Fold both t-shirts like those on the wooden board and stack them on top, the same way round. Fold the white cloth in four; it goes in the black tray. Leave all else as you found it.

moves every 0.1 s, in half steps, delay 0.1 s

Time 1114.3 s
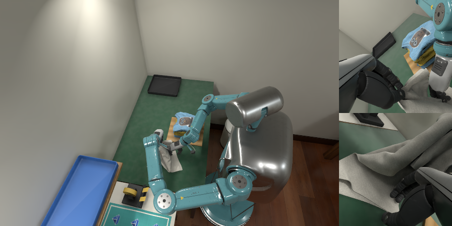C551 R493797393496600499400496497032t515523624i521570625m504571625e556743458 L472751390500600505491505401000t517458622i521443625m504447623e485709295

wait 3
Rt501502500i500499500m500498500
Rt501504499m500499500
R499506501t501508498i500496499m500498499
Rt501514497i500493499m500496499
R496506501
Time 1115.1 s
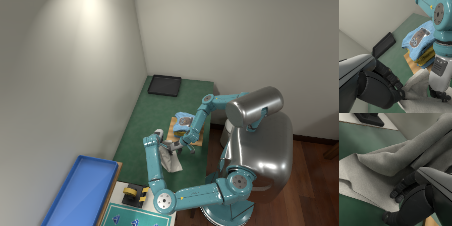C551 R493797393497600499400497497027t515527624i521568625m504569625e556743458 L472751390500600505491505401000t517458622i521443625m504447623e485709295

R497504500t501511497i500494499m500496499
Rt501509497i500493498m500496499
R497504500t501507498m500496499
R497504500
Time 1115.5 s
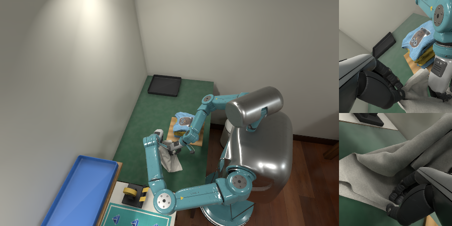C551 R492798393496600499400496497006t516541620i521560623m504564623e556743457 L472751390500600505491505401000t517458622i521443625m504447623e484709295

R497504500t500503500i500497500m500497500
hold
R497506500t500503500i500497500m500497501
Rt500504499i500496499m500497500
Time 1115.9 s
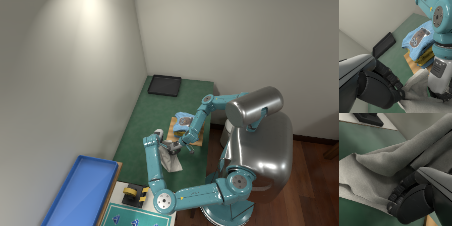C551 R491798393496600499400496497002t517543620i521558623m504562623e555743457 L472751390500600505491505401000t517458622i521443625m504447623e485709295

R497506500t500505499m500497500
Ri499496499m500497500
R497506500t500506498
Ri499495499m500497500
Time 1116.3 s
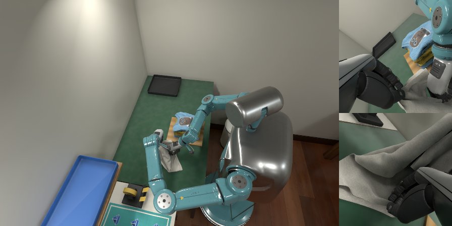C551 R491798393496600499400496497000t516543621i521557623m504559623e555743457 L472751390500600505491505401000t517458622i521443625m504447623e485709295

R497506500t500507498
Ri500494499
R499506501i500494498
R499506501t501508497m500498499
Rt501509497i500494498m500497499
R499504501
hold
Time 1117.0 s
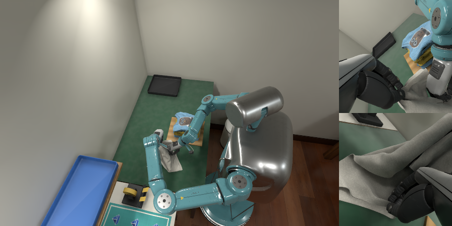C551 R490797393496600499400496497000t516542622i521557624m504556623e555743457 L472751390500600505491505401000t517458622i521443625m504447623e485709295

Ri500493498
hold
hold
R500506500t501510497
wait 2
R500504500i499492497m500497499 L493504499
R500502500t501510496 L486506500500498500500
R500498500501500501500 L479508502501496499500
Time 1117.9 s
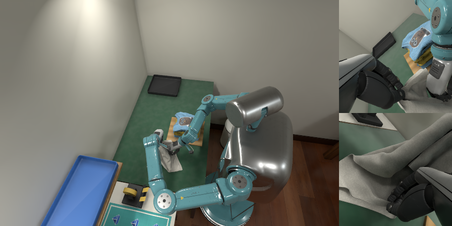C551 R490797393496600499400496497000t516543622i521557624m504556623e555743457 L472752390500600505491505401000t517458622i521443625m504447623e485709295

R501494501 L475510500503494500500
R503490500 L473510499503494500500
R501488501 L473510499503494500500
R501490501501500501500 L475512500
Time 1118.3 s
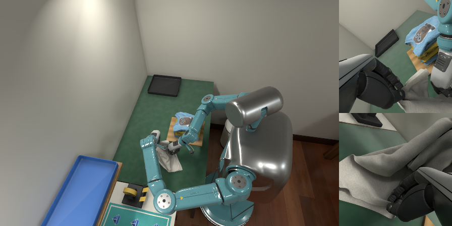C551 R491796393496600500400496497000t516543622i521557624m504555623e555743457 L467753390500600507494507400000t517458622i521443625m504447623e485711295

R501490501 L473512502501496501500
R503490500 L473510502503494500500
R503488503 L473510499503494500500
R503490503500500503500 L473512499
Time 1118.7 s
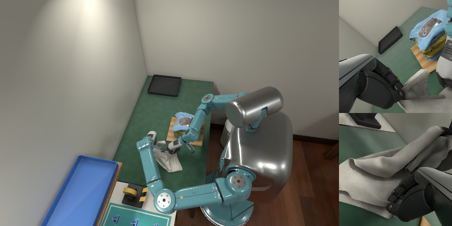C551 R491794393495600500400495497000t516543622i521557624m504555623e555742458 L461756390500600508498508400000t517458622i521443625m504447623e485712296

R501490501 L472512500501496501500
R503492500 L475510500503494500500
R501492501 L477508500
R501494501 L483506500500496500500
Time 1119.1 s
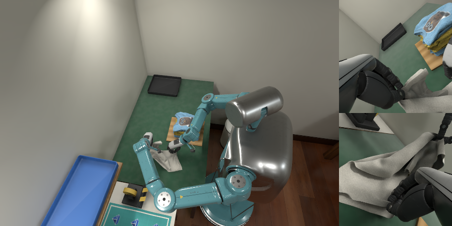C551 R492792393494600500400494497000t516543622i521557624m504555623e555742458 L456758390500600510501510401000t517458622i521443625m504447623e485714298

R500494500 L489504500
L494502500
hold
hold
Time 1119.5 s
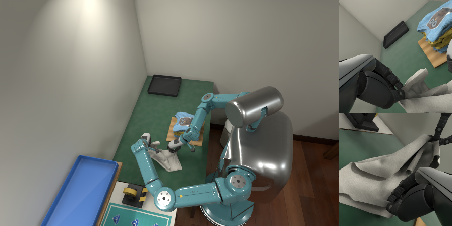C551 R492791394494600500400494497000t516543622i521557624m504555623e555741459 L453759390500599510503510401000t517458622i521443625m504447623e485714299

hold
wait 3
L494504500503498500500
L487508501504494501500
L480514500504492501500
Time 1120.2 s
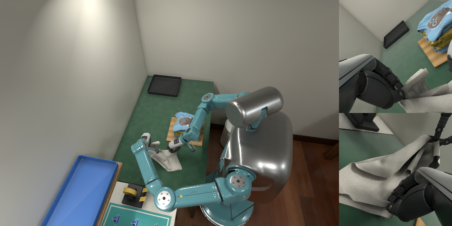C551 R492791393494600500400494497000t516543622i521557624m504555623e555741459 L453759390500599511503511401000t517458622i521443625m504447623e485715299

L476516502506490500500
L473518502506488500500
L473518502507488501500
L475518500506488503500
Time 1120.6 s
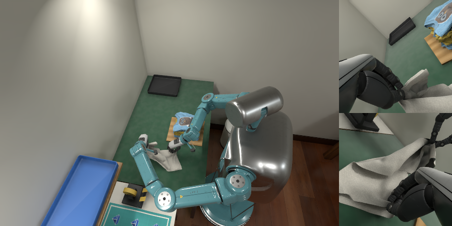C551 R492791393494600500400494497000t516543622i521557624m504555623e555741459 L448762391499599514510514402000t517458622i521443625m504447623e485717299

L475516500506488503500e501504501
L473518502506490500500e501504504
L473518502506490500500
L475520500507488501500
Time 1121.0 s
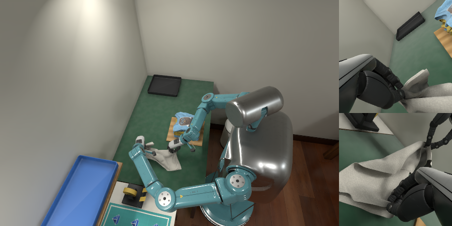C551 R492791393494600500400494497000t516543622i521557624m504555623e555741459 L442766391496598518518519403000t517458622i521443625m504447623e486719299

L475516500506488503500
L476516502504490501500
L480514503504490501500
L483512500504492501500
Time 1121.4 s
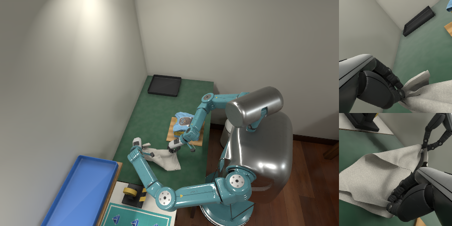C551 R492791393494600500400494497000t516543622i521557624m504555623e555741459 L437770391494597522525522406000t517458622i521443625m504447623e486721301

L487508499504494501500
hold
hold
hold
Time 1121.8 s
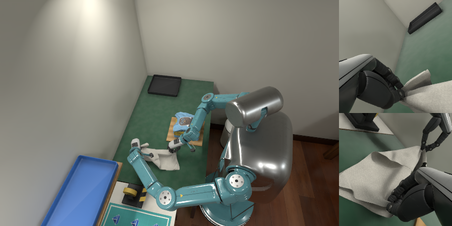C551 R492791393494600500400494497000t516543622i521557624m504555623e555741459 L434772391492597524529525408000t517458622i521443625m504447623e487723301

hold
hold
hold
hold
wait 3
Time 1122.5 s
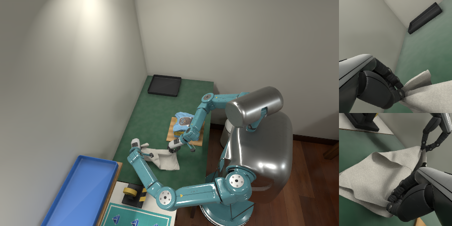C551 R492791393494600500400494497000t516543622i521557624m504555623e555741459 L434771391492597524529525408000t517458622i521443625m504447623e487723301

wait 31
Lt499497499i500504498m500496501
Lt499512501i500492500m500486502
Lt498522502i500483500m500481502
Lt499523502i500482501m500484501
Lt499514501i500489500m500490500
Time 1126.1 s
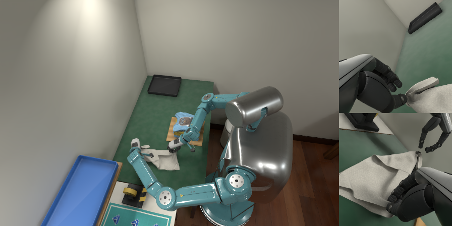C551 R492791393494600500400494497000t516543622i521557624m504555623e555741459 L434771391492597524529525408024t515472624i521433625m504432625e487723301

Lm500496500
hold
hold
hold
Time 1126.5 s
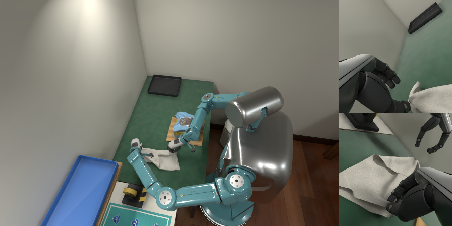C551 R492791393494600500400494497000t516543622i521557624m504555623e555741459 L434771391492597524529525408040t515481624i521426625m504426625e487723301

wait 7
L507490493496498499500
R501500501499500501500 L515476482494496497500
R501500501496500501500 L525466472491494497500
L535464464491492497500
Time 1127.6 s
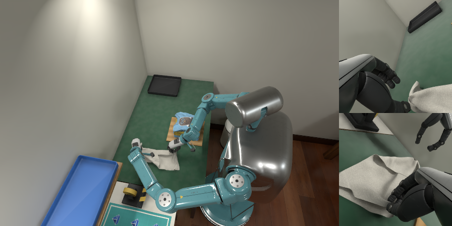C551 R492791394493600499400493497000t516543622i521557624m504555623e555741459 L436768389493598521531522408040t515481624i521426625m504426625e486721299

R500500503496502501500 L539474463491490497500
R500500503496502501500 L544488462494490497500
R500502503494500500500 L548498460497490497500
L552502459497492497500
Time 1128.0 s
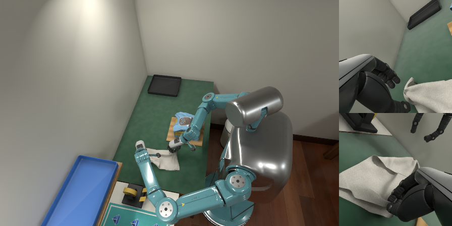C551 R492791394492600496400492498000t516543622i521557624m504555623e557742460 L445764381493599516538517409040t515481624i521426625m504426625e487715288

R501502501497500500500 L555504459497492497500e517490449
R501500501496502501500 L558504459499490499500
R501500501494502500500 L558504461499490499500
R501500501494500500500 L561508464497492497500
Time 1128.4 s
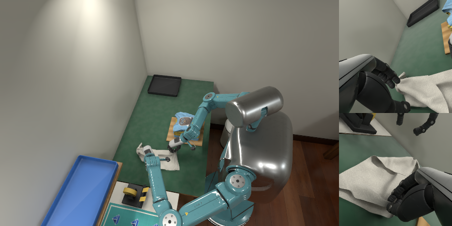C551 R492791394492599493400492499000t516543622i521557624m504555623e558742461 L457765372493599514545516412040t515481624i521426625m504426625e491714276

R500500503496500501500 L558506470497492497500
R500502503496500501500 L559508474499490499500
R500500500496500501500 L559510480499488499500
R500500500496500501500 L559512486499488499500
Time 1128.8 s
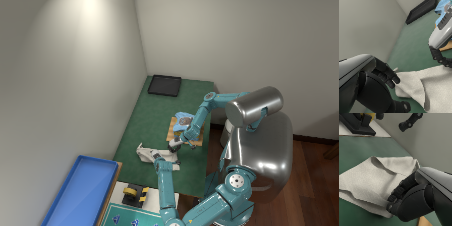C551 R492791394492599490400492499000t516543622i521557624m504555623e559743462 L469766366493599512551514415040t515481624i521426625m504426625e496715268

R500500503496502501500 L558518490499486499500
R500500503494502500500 L558524493500484500500
R501500501 L558532495500484500500
R501502501496500501500 L557536497500486500500e504530513
